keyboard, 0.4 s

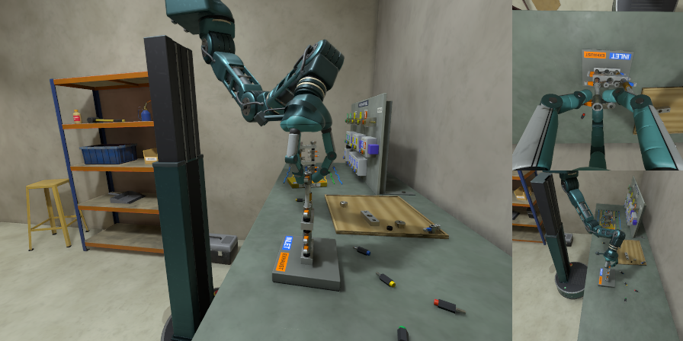R 100 117 494, 1 100 1, 67 -1 74, 21, tips 0 -19 152, 15 9 152, -17 10 152. Base. Camera 342, -1 20 98, 100 3 0

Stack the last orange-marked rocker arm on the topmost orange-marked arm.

> f4 x4
